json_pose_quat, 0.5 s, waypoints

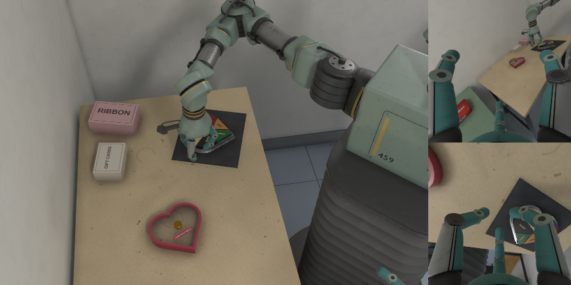R 199 -515 78, 2 0 -100, -90 -43 -2, 42, tips 0 -29 147, 25 14 146, -25 14 147. L 443 68 286, 6 -100 -7, -99 -7 12, 142, tips 0 82 147, 71 -41 147, -71 -41 147. Base. Camera 841 38 1139, -50 -38 -77, -59 81 -1
{"right": {"position": [0.199, -0.515, 0.078], "rotation": [0.005, -0.845, 0.534, -0.008], "gripper": 0.042, "thumb": [0.000, -0.029, 0.147], "index": [0.025, 0.014, 0.146], "middle": [-0.025, 0.014, 0.147]}, "left": {"position": [0.443, 0.068, 0.286], "rotation": [0.496, 0.562, -0.470, 0.466], "gripper": 0.142, "thumb": [0.000, 0.082, 0.147], "index": [0.071, -0.041, 0.147], "middle": [-0.071, -0.041, 0.147]}, "base": [0.000, 0.000, 0.000]}

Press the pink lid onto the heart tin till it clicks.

{"right": {"position": [0.401, -0.419, 0.072], "rotation": [-0.002, -0.847, 0.531, -0.002], "gripper": 0.043, "index": [0.026, 0.014, 0.146], "middle": [-0.025, 0.015, 0.147]}, "left": {"position": [0.444, 0.069, 0.285], "rotation": [0.496, 0.561, -0.470, 0.467]}}
